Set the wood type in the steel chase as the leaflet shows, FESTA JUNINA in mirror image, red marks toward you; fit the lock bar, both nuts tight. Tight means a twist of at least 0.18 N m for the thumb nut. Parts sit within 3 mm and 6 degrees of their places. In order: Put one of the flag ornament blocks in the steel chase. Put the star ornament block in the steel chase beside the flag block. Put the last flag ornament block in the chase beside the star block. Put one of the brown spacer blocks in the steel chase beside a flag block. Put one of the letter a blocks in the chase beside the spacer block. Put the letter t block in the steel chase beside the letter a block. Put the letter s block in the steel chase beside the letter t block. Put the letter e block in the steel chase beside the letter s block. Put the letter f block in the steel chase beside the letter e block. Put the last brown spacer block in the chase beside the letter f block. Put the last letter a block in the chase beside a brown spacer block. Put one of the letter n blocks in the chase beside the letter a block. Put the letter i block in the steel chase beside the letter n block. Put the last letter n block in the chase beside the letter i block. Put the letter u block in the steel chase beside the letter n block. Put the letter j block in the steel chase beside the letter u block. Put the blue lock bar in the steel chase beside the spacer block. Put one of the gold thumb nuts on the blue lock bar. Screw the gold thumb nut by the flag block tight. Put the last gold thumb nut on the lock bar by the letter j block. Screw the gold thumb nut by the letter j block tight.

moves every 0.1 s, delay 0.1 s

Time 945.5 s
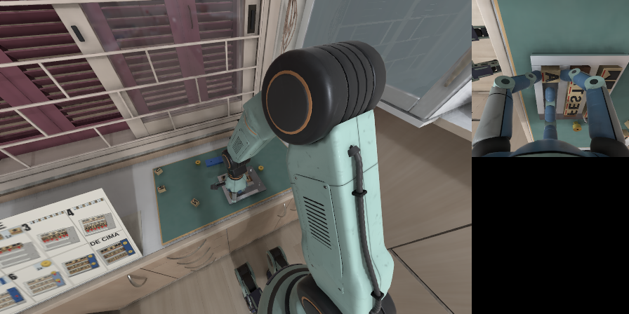C549 R498660334499600501509500600029t500476646i522513647m484509645e523523294

hold
R499500500
hold
hold
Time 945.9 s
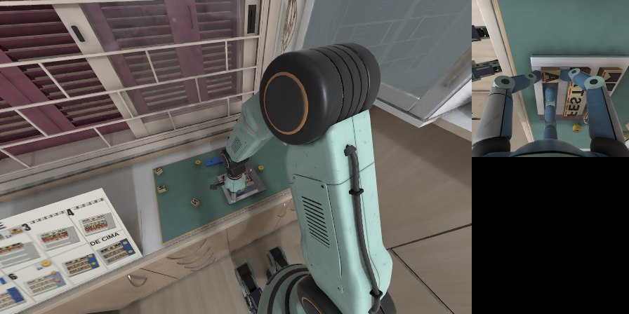C549 R497660334500600500509500600029t500476646i522513647m484509645e522524295

hold
R499500500t500502499i499498499
R498500499t500501500i500500501
R499500499t500498500i502501500m498501500
R501498499t500496500i504502500m496502500
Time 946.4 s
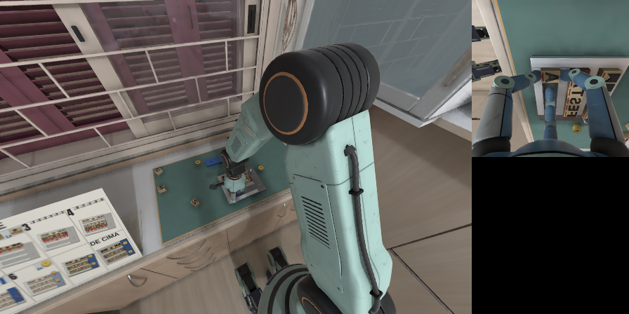C549 R497660334500600500509500600029t500476646i522513647m484509645e522524295

R501493500t500496500
R499486500500499500500m496502500
R492481497500494500500i501500500m495503501
R482478495500487500500t500499500
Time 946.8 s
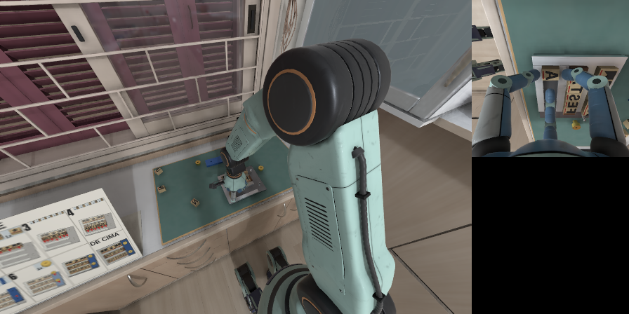C549 R497657334500600500508500600037t500472646i525515647m480511645e524522292

R469479493500473500500m496502502
R459481490499460500500
R455488489499454500500m498501501
R457496490500452500500
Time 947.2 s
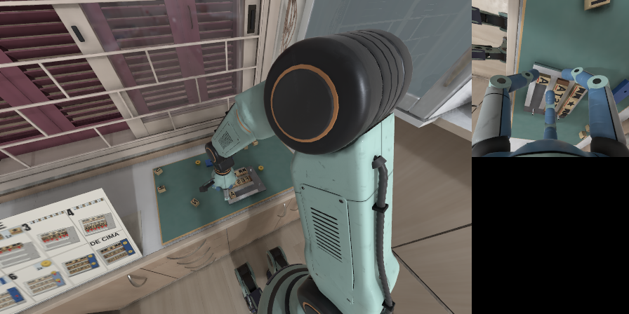C549 R485648330500600500470500595042t500471646i525515647m475514646e522519287

R458501490500452500500
R457503490500452501500
R458509490500455501500
R461515491500461501500
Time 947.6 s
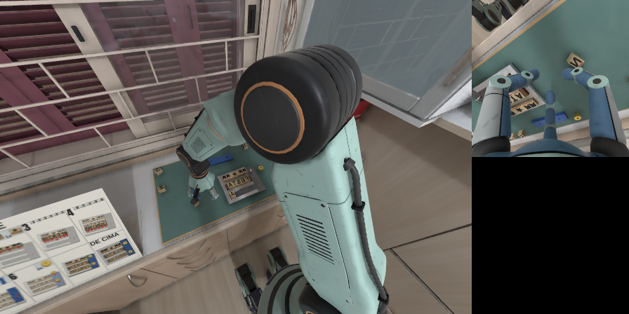C549 R466647326500600500414500551042t500471646i526515647m474514647e514523287

R470517493500473501500
R480515495500485500500
R490509497500493500500
hold
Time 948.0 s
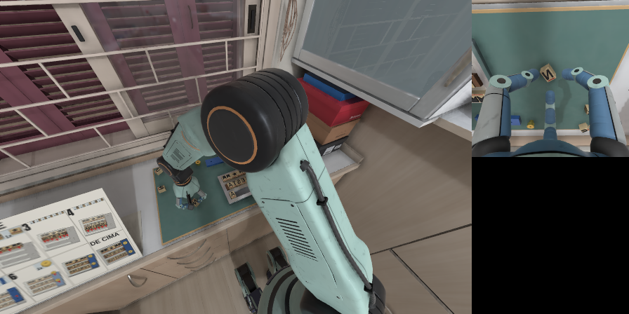C549 R452654323501600500400501510042t500471646i526515647m474514647e504529289

R500500500
hold
R500501500t500497500i502501500m498501500
R500508499
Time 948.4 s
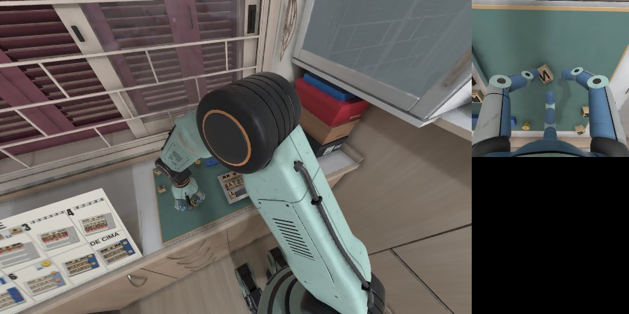C549 R452654322500600500400500508042t500471646i526515647m474514647e503530289

R500515499
R499516499
R500514499500501500500
R500508500
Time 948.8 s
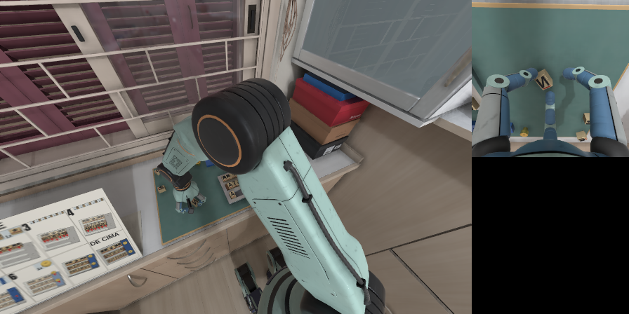C549 R451660322500600500400500508047t500468646i527516647m473515647e501532291

R500503500
R500501500
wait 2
Rt500505500i495497500m506497500
Rt500511500i490494500m510495500
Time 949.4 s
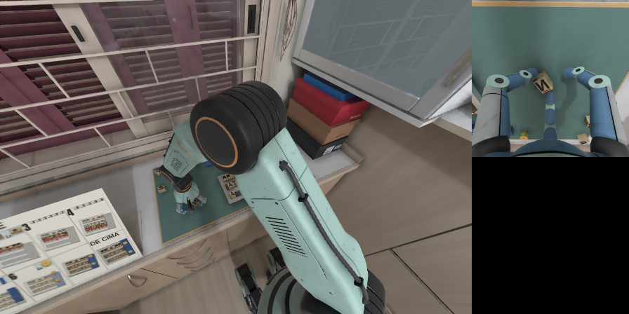C549 R451662322500600500400500509047t500468646i527516647m473515647e500533292

Rt500509500i493496500m507496500
Rt500503499i495497498m505497498
R501498500t500501499i498499498
R504489501500502500500t500504499i496498499m506495498
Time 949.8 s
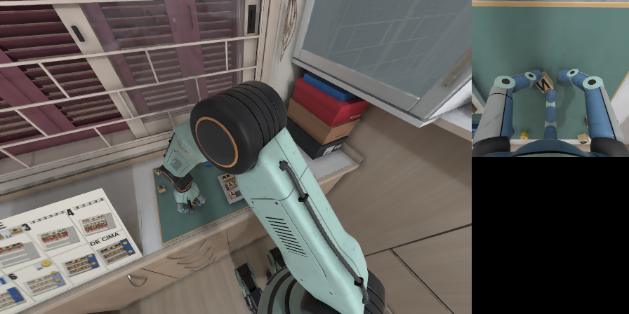C549 R451662322500600500400500509032t500475647i520511646m479513647e500533292

R509479502500508500500m505496499
R517474505500526500500t500505499i497498500m504496499
R524476507500544500500
R526482507499550500500
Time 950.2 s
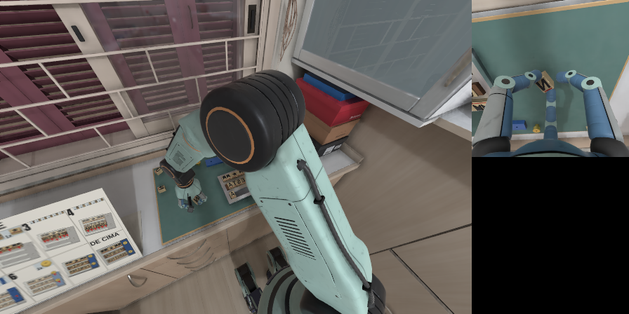C549 R456654323500600500404500528028t500476647i516509645m481513647e506528289

R524487507499551500500
R524492507499553501500m503494498
R523496506500553501500
R522498506500552501500
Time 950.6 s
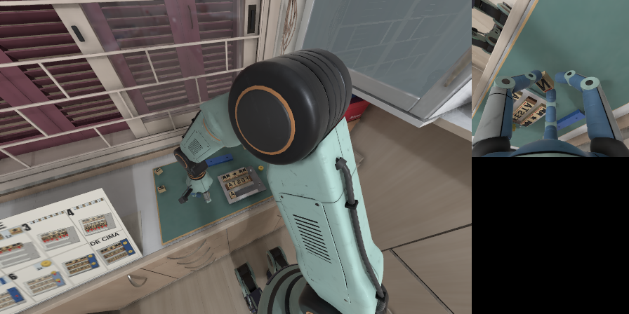C549 R467648326499600499451500587027t500476647i515509645m481513647e514523288

R522499506499552501500
R522500506499551502500
R521500506499552502500
R521500505500551503500
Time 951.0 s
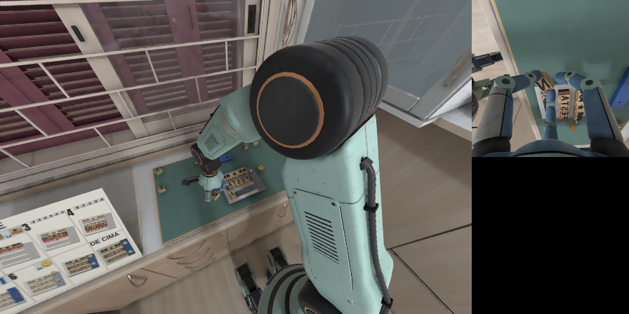C549 R476648329496600500529501596028t500476647i515509645m480513647e520520287

R522500505500552503500
R523500506500553503500
R523501506500552503500
R524502506500552503500
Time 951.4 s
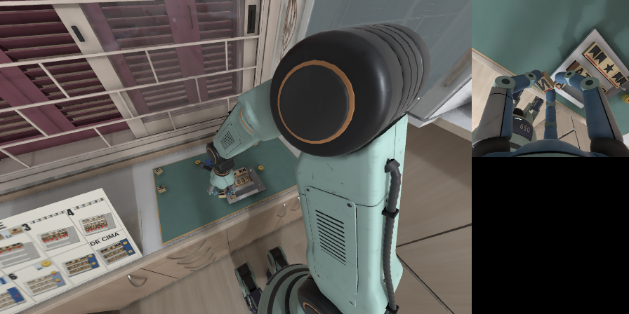C549 R486647332493600504588504547028t500476647i515509645m480513647e525518285

R526503507500552504500
R529506508500552504500
R531510508500549503500
R525516506501533502500
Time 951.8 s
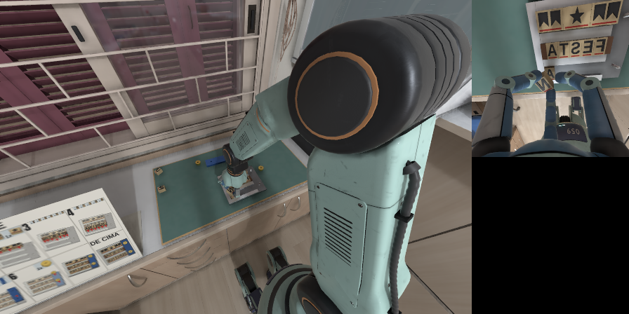C549 R497649335492599510595510471028t500476647i515509645m480513647e529516285

R516519504501516500500
R508513502
R502504501500501500500
hold
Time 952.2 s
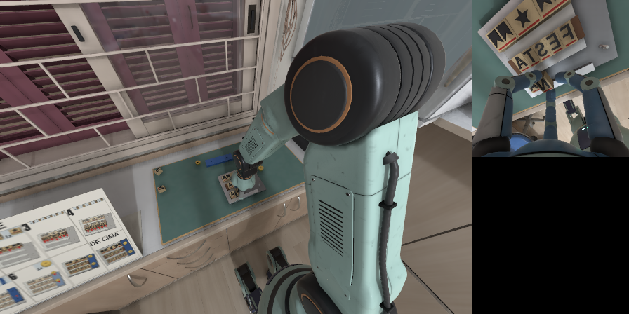C549 R505656337495599512581512442028t500476647i515509645m480513647e529518289

hold
R498502499499502501500
R497505498499504501500
R498505498499503501500
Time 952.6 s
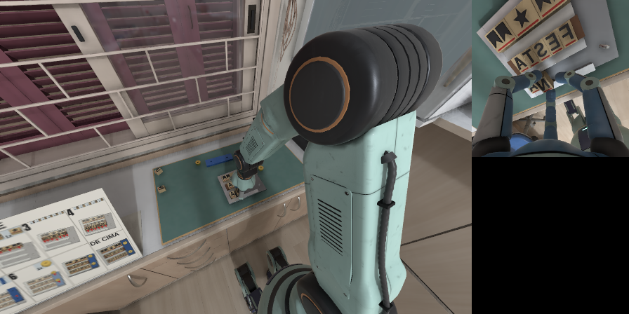C549 R505656337494599512580512441028t500476647i515509645m480513647e528519290

R500503498
R500502499499500500500
R499503500498500499500
R499504502494500497500
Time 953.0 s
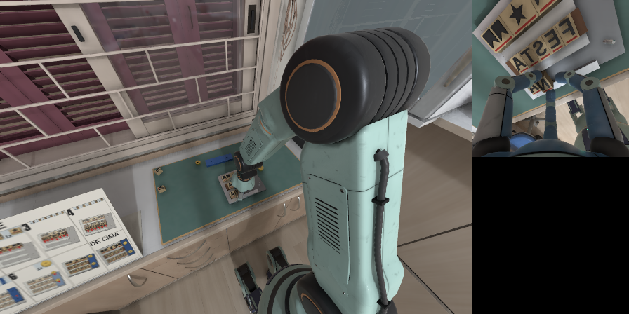C549 R504658336493599511578512439028t500476647i515509645m480512647e528520291

R498504503491500496500
R498503502492500497500
R497503501495500498500
R497501499
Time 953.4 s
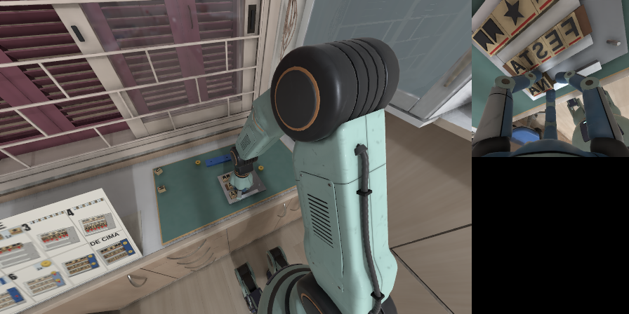C549 R504659336498600500578502438028t500475647i515509645m480512647e526523295

R496501498
hold
hold
hold
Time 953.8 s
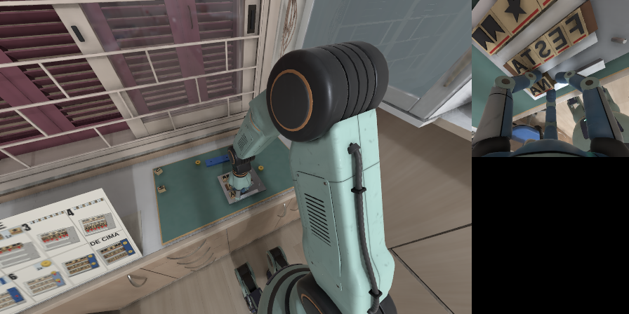C549 R502660336499600499578500438027t500476647i515509645m481513647e525523296

R498500500t500502499m501497499
R498500499t500499500m500499500
Rt500497500i502501500m498501500
R500498500t500496500i504502500m496502500
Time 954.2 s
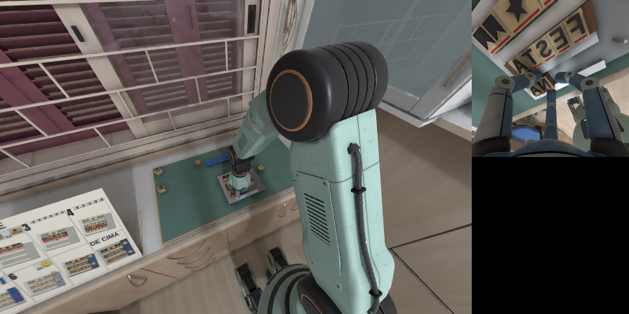C549 R502660336499600499578500438028t500475647i515509645m481514647e525523296

R501493500t500494500i508505501m494502500
R502486501t500497500i508505501
R504480509500498500500t500499500m497500500
R507477521500497500500i504502501
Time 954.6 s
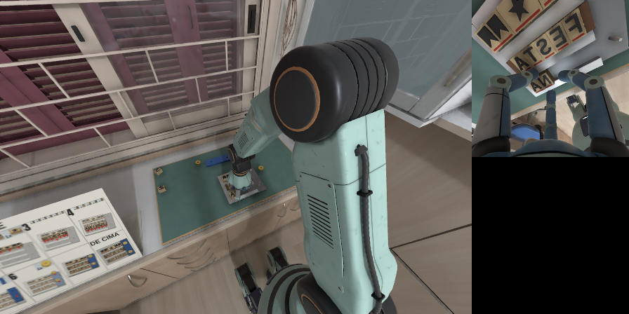C549 R502657336499600499578500438040t500469647i522512646m476515647e526522293

R512479536500494500500
R516483549500491500500
R518490556500488500500
R519497558501486499500
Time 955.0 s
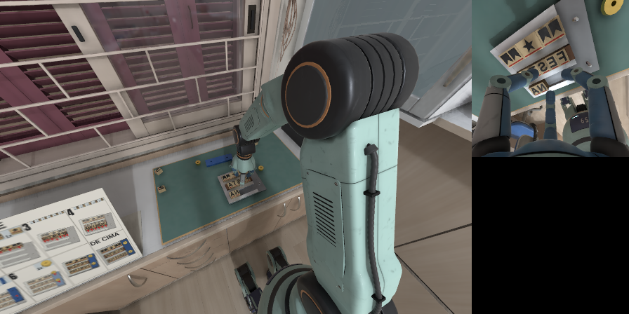C549 R507647351499600499584500445043t500470647i525514647m475515647e529522295

R520500559501485499500
R520500560501484500500
R520501561501484500500
R519501559501485500500
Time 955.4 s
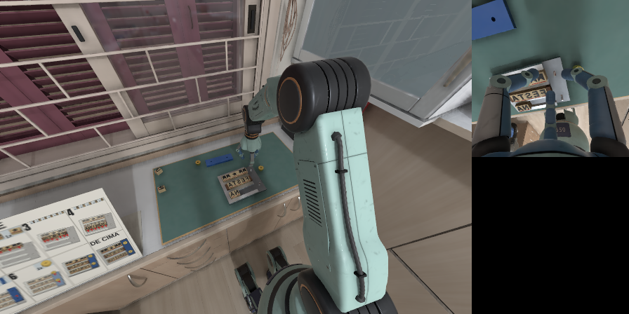C549 R516646377499600498594500466043t500470647i525514647m475515647e531532309

R519501559502485500500
R519503558502486499500
R517510552501489499500
R514516544501492500500
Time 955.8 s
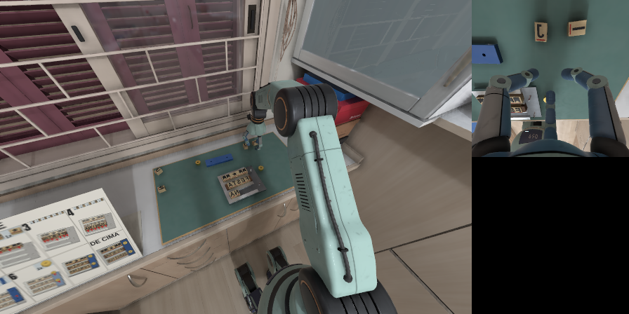C549 R524647403500600499599500488043t500470647i525514647m475515647e534549325

R511518533502494500500
R507516522
R503510512501499500500
hold
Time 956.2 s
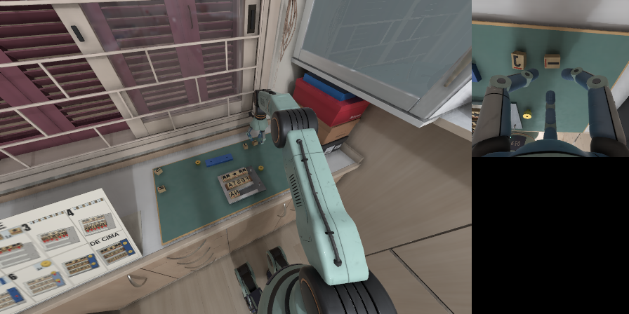C549 R529654418500600499600500497043t500470647i525514647m475515647e537569334

hold
hold
R499508500t500498500i502501500m498501500
R498516500500501500500
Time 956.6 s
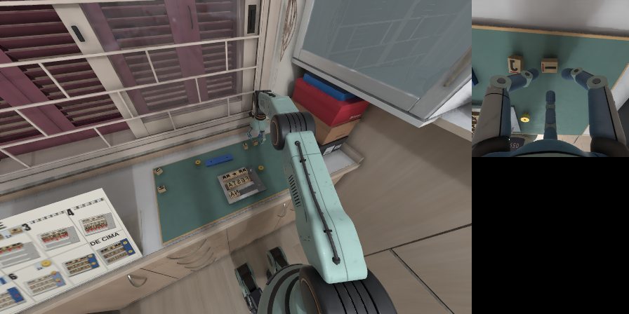C549 R529655419500600500600500497043t500470647i525514647m475515647e537571335

R498517500t500499500i502501500
R499514500
R500508500
R500504500
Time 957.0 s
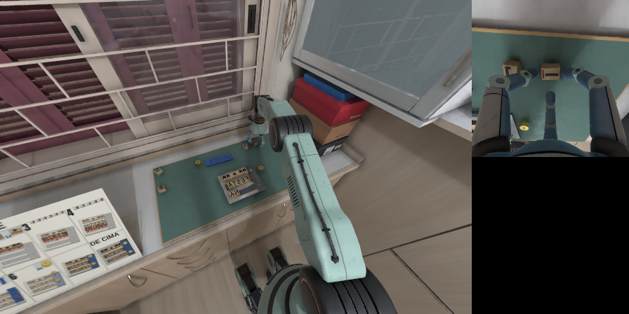C549 R528661419500600499600500496047t500469647i527515647m473516647e537574336

hold
hold
hold
Rt500511500i490495500m510494500
Rt500504499i495498499m504497499
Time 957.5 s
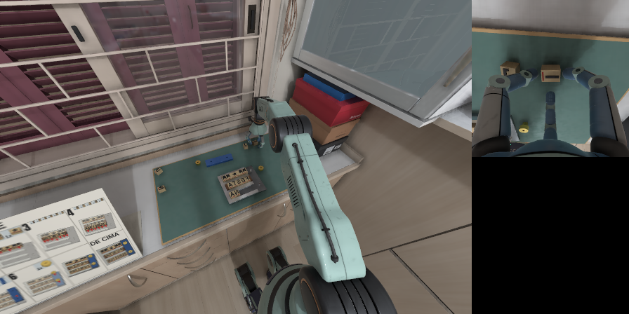C549 R528662419500600500600500496047t500469647i527515647m473516647e537574336

Rt500504500i496498500m503498500
Rt500501500i499499500m502498500
Rt500505499i495497499m505497499
Ri495497498
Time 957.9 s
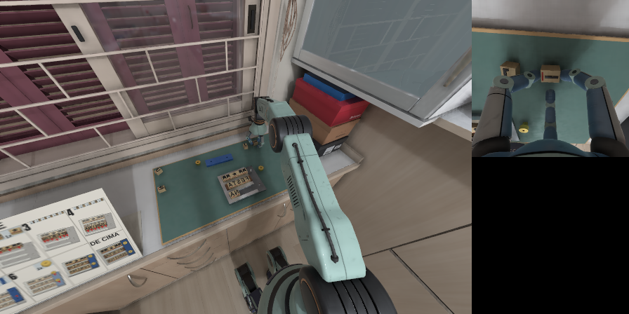C549 R528662419500600500600500496035t500474647i522513647m478513647e537574336

R500494498t500505499i495496498
R499483494500499500500t500504499m502499499
R496474483501494500500
R492470468501486500500
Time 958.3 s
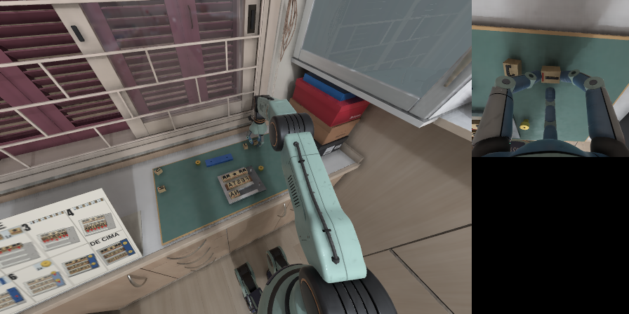C549 R528659418500600500600500497029t500476647i520513647m483510645e537571335

R489474454501477499500
R487484444502470499500
R485493439502465499500
R485498437502461499500
